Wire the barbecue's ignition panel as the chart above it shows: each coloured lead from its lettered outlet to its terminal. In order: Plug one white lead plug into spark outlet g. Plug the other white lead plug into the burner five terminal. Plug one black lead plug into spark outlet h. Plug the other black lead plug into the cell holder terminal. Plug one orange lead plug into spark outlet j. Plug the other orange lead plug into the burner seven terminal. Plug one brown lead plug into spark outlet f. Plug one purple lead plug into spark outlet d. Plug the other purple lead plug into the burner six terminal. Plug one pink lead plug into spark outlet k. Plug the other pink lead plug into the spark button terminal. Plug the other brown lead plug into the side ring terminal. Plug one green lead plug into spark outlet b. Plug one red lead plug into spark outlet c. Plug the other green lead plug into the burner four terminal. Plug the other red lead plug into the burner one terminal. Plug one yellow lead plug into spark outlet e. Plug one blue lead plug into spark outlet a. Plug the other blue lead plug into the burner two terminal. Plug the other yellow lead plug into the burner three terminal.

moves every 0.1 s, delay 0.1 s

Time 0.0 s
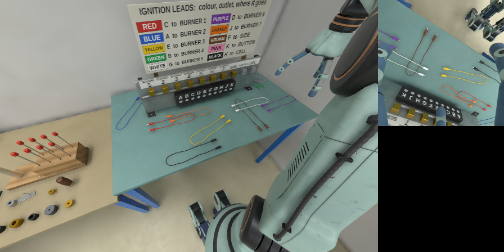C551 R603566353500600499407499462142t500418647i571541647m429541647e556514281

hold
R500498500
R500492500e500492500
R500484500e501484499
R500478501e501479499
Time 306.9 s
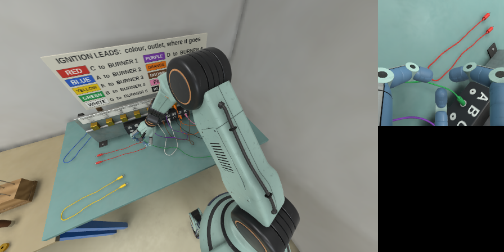C551 R432654341449585484432473568026t500479633i518510633m482511632e502537307

B500518500
B500522500
B500526500
B500530500
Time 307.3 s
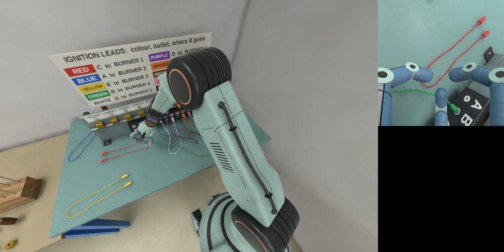C551 R432654341449585484432473568026t500479633i518510633m482511632e502537306

B500533500
B499535500
B499536500
B500537500
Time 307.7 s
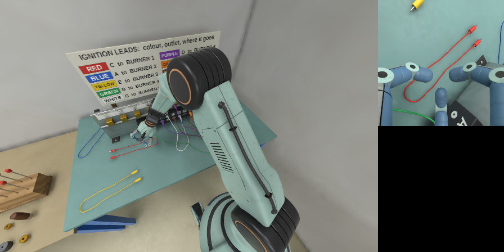C551 R432654341449585484432473569026t500479633i518510633m482511632e502537306

B500537501
B500536501
B500535500
R501500500 B500533500
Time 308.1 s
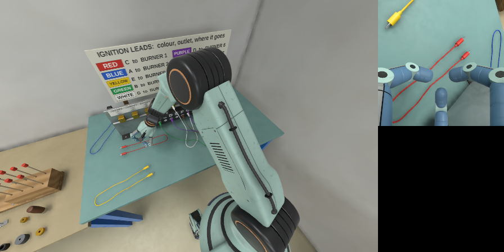C551 R432654342449585484432473569026t500479633i518510633m482511632e502537306

B500530500
B500528500
B499524500
B499519500
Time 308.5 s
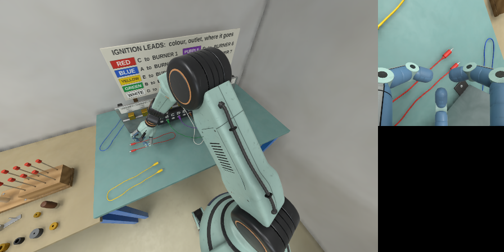C551 R432654342450585484432473569026t500479633i518510633m482511632e503537307

B500514500
B500509500
B500504500
hold
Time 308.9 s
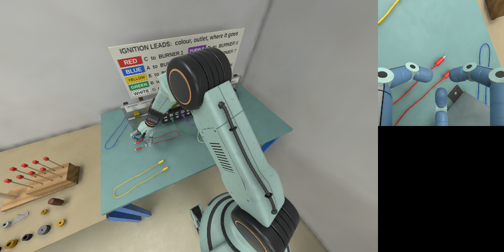C551 R433654342450585484432473569026t500479633i518510633m482511632e504537307

hold
R497502509
R492506518
R488511528501500501500
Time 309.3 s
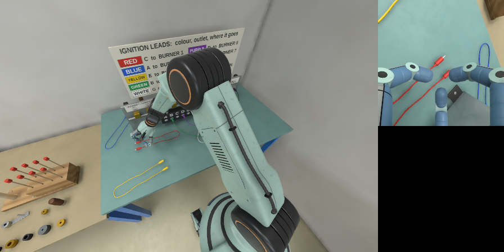C551 R431655344449585484432473569026t500479633i518510633m482511632e502540309

R486516534
R486524533
R488530527500500500500
R493528517
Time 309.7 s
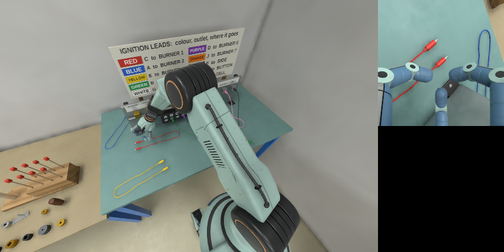C551 R426664357449584484432472568026t500479633i518510633m482511632e498554318

R497523508499501499500
R499513502
hold
hold
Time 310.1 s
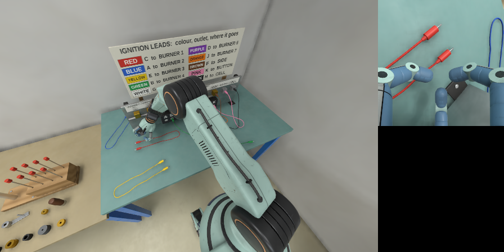C551 R424672361450585483432474569026t500479633i518510633m482511632e496560321

hold
hold
hold
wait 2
R487506494500496500500
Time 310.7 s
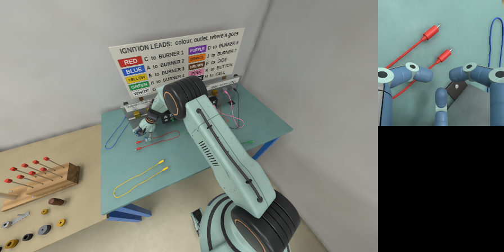C551 R424672361450585483433474569026t500479633i518510633m482511632e496559321

R476512488500492500500
R477516489501491500500
R484516493501492501500
R492515496
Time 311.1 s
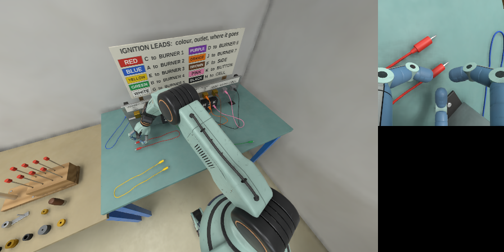C551 R416678356452585478425473560026t500479633i518510633m482511632e490568321

R496513498500498500500
R498510499
R499507500t500501500i499500500
R500505500t500503498i496498498m503498498
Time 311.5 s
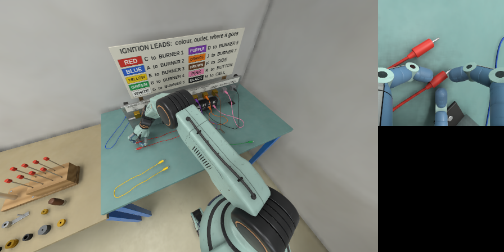C551 R415682356453585477424473559026t500479633i518510633m482511632e489572321

R500503500t500505500i496498500m504497500
R500503500i496498500
R500503501t500503501i497498501m503498501
Rt500503500i496498500m504498500
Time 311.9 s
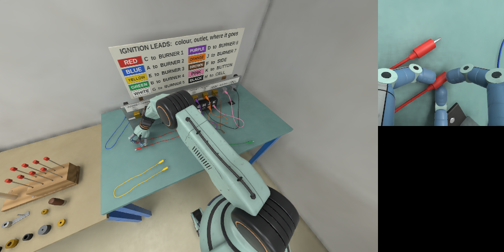C551 R415683356453585477424474559016t500484632i514508632m486508632e489572321

Rt500504500i496498500m504498500
R499500500t500501500i500501500m502499500
R500497500t500501499i496498498m503498498
R500493500t500501498i496497497m504497496
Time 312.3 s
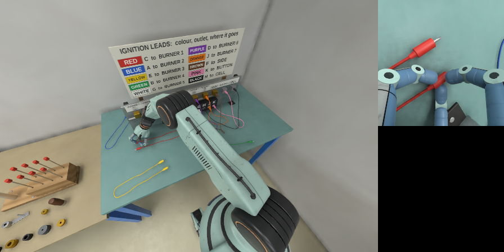C551 R415682356452585477424473559013t500485633i512508632m488508633e489572321

R500489500t500504498i494496497m506496496
R500486500t500503498i497498498m504497497
R500484500t500504498m505496497
R500483500t500505497i498499499m506495495
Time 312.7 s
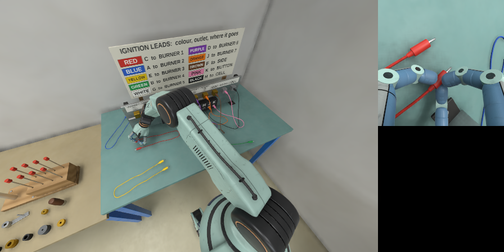C551 R415676356452585477424473559009t500486632i508505630m488508632e490568320

R500484500m506494495
R500489500
Ri499499500
Rm506493495
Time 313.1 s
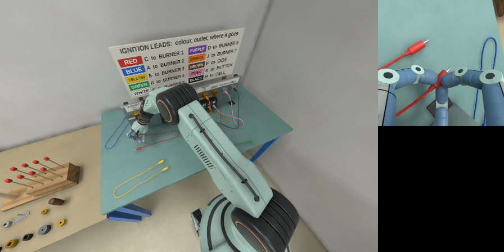C551 R415672356452585477424473559008t500486632i508505629m489508632e491565319

hold
R500498499
R503489496500501500500i499500501
R507477493501503499500m505492494
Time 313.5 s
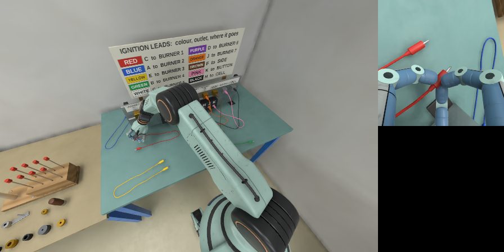C551 R415670355452585477424473559008t500486632i508505630m489508633e491562318

R516465491502509497500
R524459489503517494500t500506496
R529461491505522494500m506492494
R531469495505524495500t500507495m507491492
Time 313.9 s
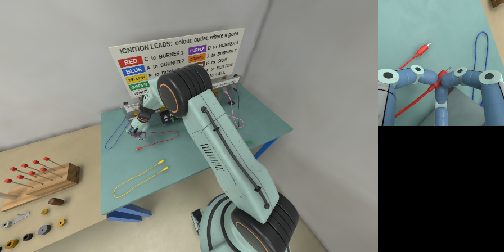C551 R424654352454589492437474573008t500486632i507505630m488507633e499542309

R532476499505525496500i498499500m508490492
R532482501505525497500t500508494i498499499m508490491
R533486503505525499500
R534489506506525501500
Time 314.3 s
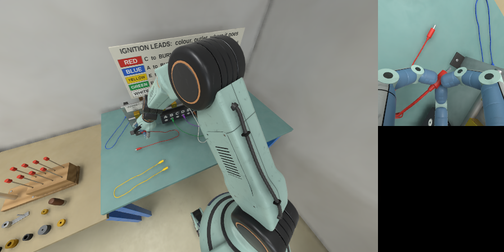C551 R439645353459590516468469589008t500486632i507505630m488507633e508528298

R534493508506525503500
R534496509505525505500
R535499511505524506500t500508495i499499501m508489491
R536503514505524507500
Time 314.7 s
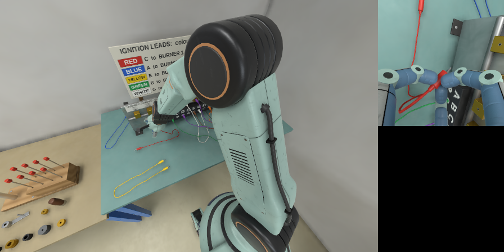C551 R453642357463585538504461592008t500486632i507505630m488507633e515522293

R537507517504524508500
R536510518504523510500
R535514522504523511500t500508494i500500501
R535518526503523511500
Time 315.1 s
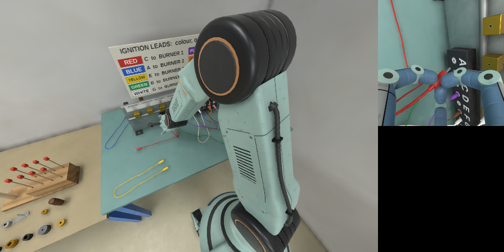C551 R468646366467577555541459582008t500486633i507505630m488506633e517523296

R533524531502520510500
R530529536502518508500
R523534539501513504500
R515536539501508500500
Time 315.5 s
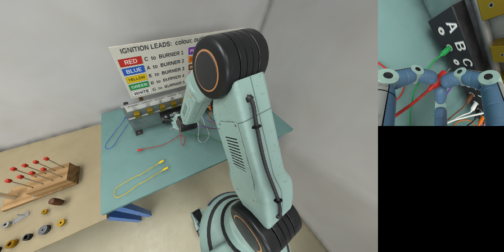C551 R481658381474572564565464567008t500486633i507505630m488506633e516533310

R506531532501505499500i502500502
R500523523
R499513512
Rt500508496i495497496m510495494
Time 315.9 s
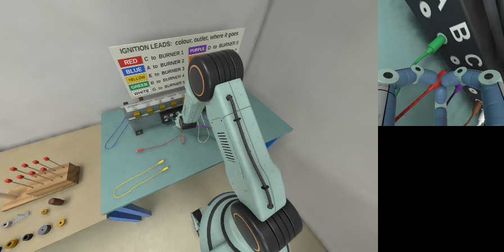C551 R483668391477572566567463564009t500486633i508505631m488507633e514543319

Rt500507497i496498497m509496495
hold
Ri496498498m508494494
Rt500506496m508493494
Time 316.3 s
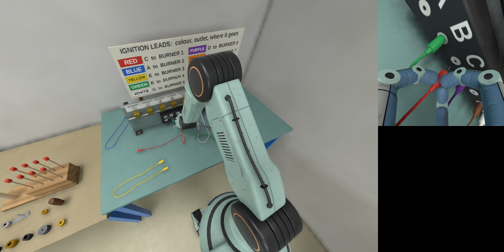C551 R483668391477572566567463564007t500487633i507504630m489509634e513543319

hold
hold
R498498502500501500500
R497497503501502499500
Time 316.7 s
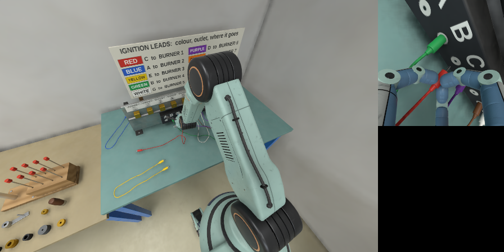C551 R482668391477572566568463564007t500487633i507504630m489508634e513543319

R497497504
R498499504
R498500505
R498500505
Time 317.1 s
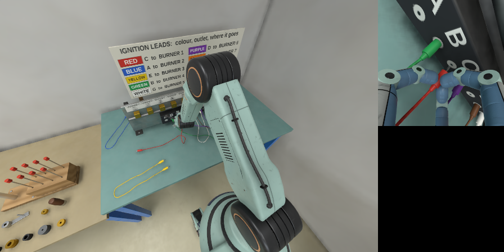C551 R481667393479571567568462562007t500487633i507504630m489508634e512543319

R498500504
R499500504
R499500503t500507496i496498498m509493493
Rt500508495i495497497m510492492
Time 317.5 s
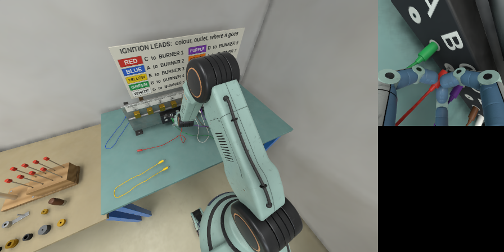C551 R481667395479572567568462563007t500487633i506504630m489508634e512544319

Rt500509494i494497496m511492491
hold
R499500502501500501500i495497497m512491491
R499500504505500502500
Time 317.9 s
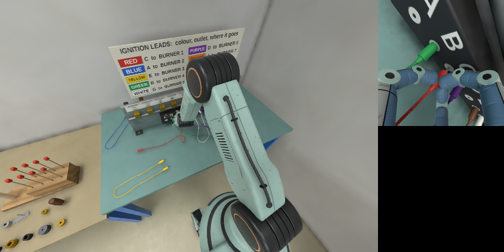C551 R481667395479571567568462563005t500487633i504503628m489508634e512544319

R498500505509500503500
R497500505508500503500
hold
R498499504
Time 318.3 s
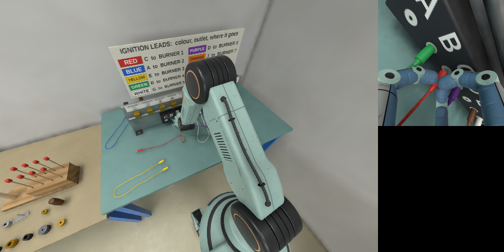C551 R480667396476565573569459559005t500487634i504502627m489508634e511546321

hold
Rt500506495i500500501m508494493
R499500503t500501497i507504503m502498496
Rt500496499i511506505m497500498
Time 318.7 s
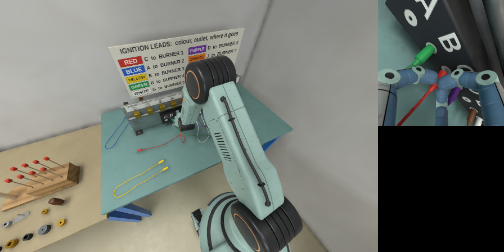C551 R480667396476564573569459559006t500486633i504503628m489508634e512546321

Ri512507505m496501499
Rt500496500m496501500
Rt500497501i508505504m496501501
Rt500497501i508505504m497500500
Rt500497501i509505505
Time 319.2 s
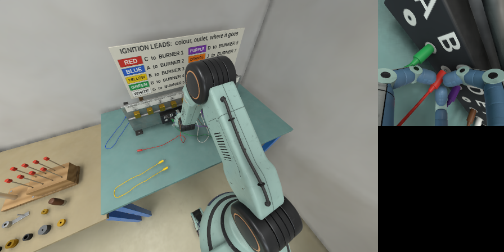C551 R481667396476564573569459559015t500484632i510506630m484509632e511546321

Rt500497501i510506505m498500500
R499500500501500500500t500497502i511506506
R501500498506499503500t500497502i512507506m499501501
R502501495512498506500t500497502
R503503493514497508500i508504504m500501501
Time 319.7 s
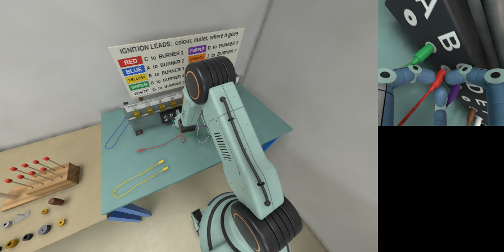C551 R481667395473558577570457557021t500482633i517510634m484509632e511548322

R504503491514497508500i501500500
R502501494510498505500i495497498
Rt500499500i493496497
Rm501499500
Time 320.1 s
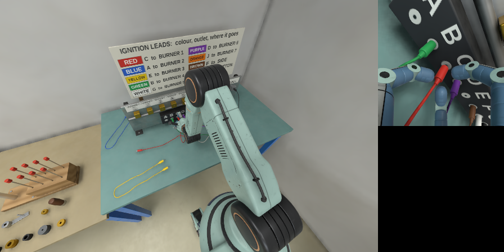C551 R482667393466543584572455552024t500481634i519511635m484509633e511554326

Rt500500499
Rt500504499i495497499m505497499
R500501498t500505500i495497500m505497500
Ri495497500m505498500
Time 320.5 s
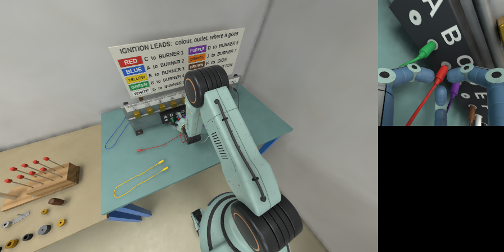C551 R482667393466542584572454552016t500483632i514508633m486508633e510555326

Rt500504500i495497500m504498500
R500500501t500504500i495497500m505497500
R499500502t500505500i495497500m505497500
R499500503t500505500i495497500m502499500
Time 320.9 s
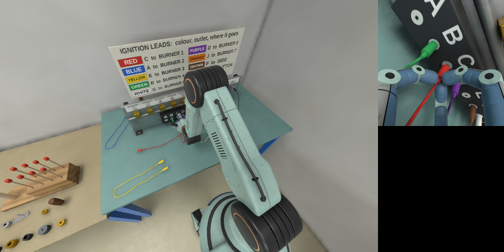C551 R482667392466542584572454552005t500488633i508504633m491505633e510555326

R498499504t500504497i495497496m505497496
R497499506t500505496i493496495m507496495
R496500508m508496495
R496500509
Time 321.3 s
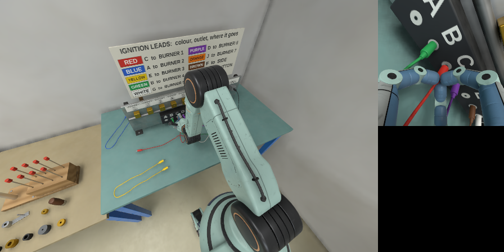C551 R481667393466543584572454552004t500488633i507504633m490505633e510554326

R496499510
R495499512501500501500
R495499512
R495500511
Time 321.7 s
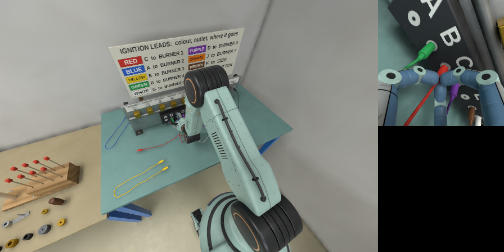C551 R481667395466542584572455552004t500488633i507504633m490505633e510555327

hold
Rt500507497i492496495m510495495
Ri491495494
Rt500508496m511495494
R496500509i491495493
R497500505t500505497i495497495m508497495
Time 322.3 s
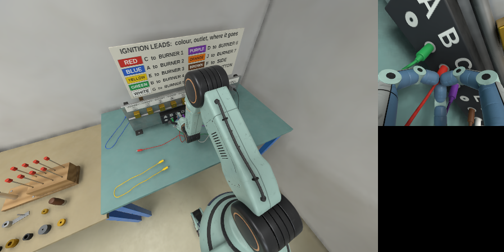C551 R481667395466542584572455552004t500488632i507504633m490505633e510555327

R499500501t500500499i502501498m501500498
R499500499t500493501i509506500m494504500
R500500498t500495500i508505501m495504500
R501498496t500492500i509505501m492505500
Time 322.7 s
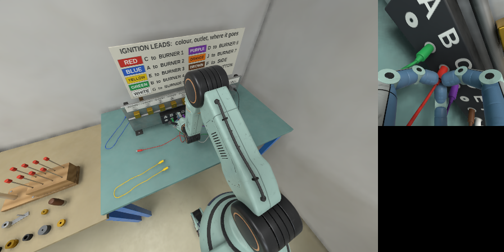C551 R481667394466542584573455552014t500484633i513507632m487507632e511555326

R503494494t500493500i505503500m495503500
R504490489t500492500i504502500
R508485483500501500500
R516475476499502499500t500499500
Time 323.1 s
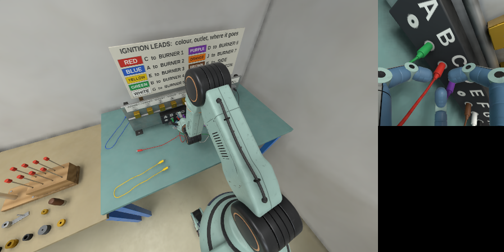C551 R483662389466542584573455551027t500476632i518510633m482510632e512550323

R525466471499504499500t500502500
R535466474497510498500t500503500
R543471481496516496500
R549478487495521496500
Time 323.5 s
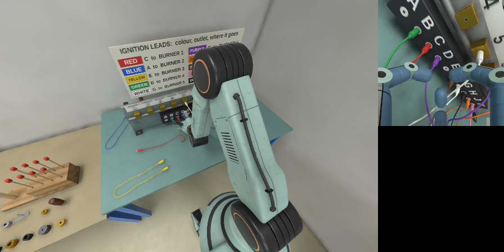C551 R498649379479546586578454543026t500478632i518510633m482510632e517534312

R552485491494524498500
R553490493493525499500
R551495494493526500500
R550498495493527502500
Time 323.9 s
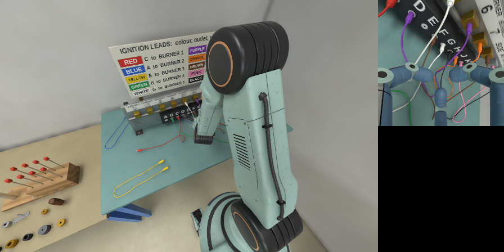C551 R521644375510554583588455518026t500479632i518510633m482510632e523525304

R548501495494526503500
R547503494494526504500
R546505494494525505500
R545506494494525506500
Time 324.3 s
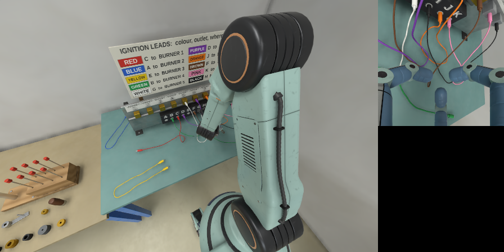C551 R542645372535562570591461488026t500479632i518510633m482510632e528523302

R544508493494525507500
R543510492495525508500
R542512491496525509500
R542514490497525509500
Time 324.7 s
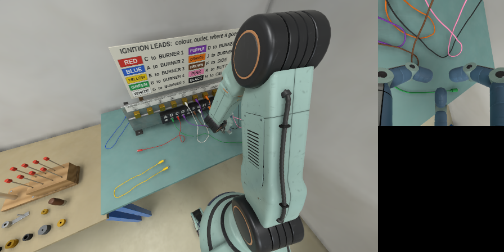C551 R561650368549572549585470457026t500479632i518510633m482510632e535524305

R541516488497524508500
R540519487497524509500
R539522485496523509500
R539527481495521507500
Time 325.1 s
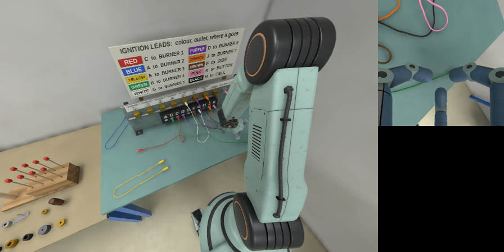C551 R579658361553581526568478430026t500479632i518510633m482510632e543527311

R535532479495518505500
R525531481494512503500
R514524487495506501500
R506513493497502500500
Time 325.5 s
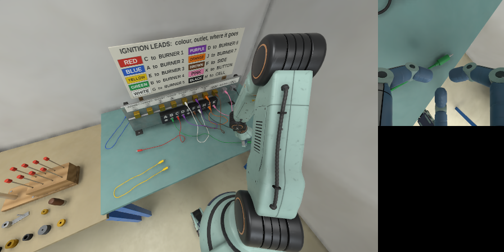C551 R590671353552585510555475420026t500479632i518510633m482510632e550535319

R501504498
hold
hold
R511506504499501500500
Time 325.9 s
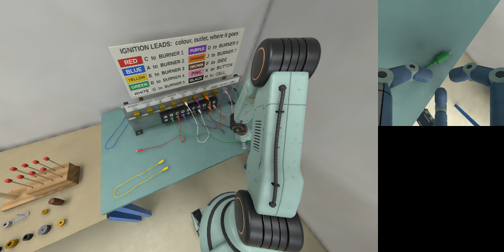C551 R590672352552585509555475420026t500479632i518510633m482510632e551536320

R521511508499502500500
R520514508500502500500
R513514506500502499500
R507513503
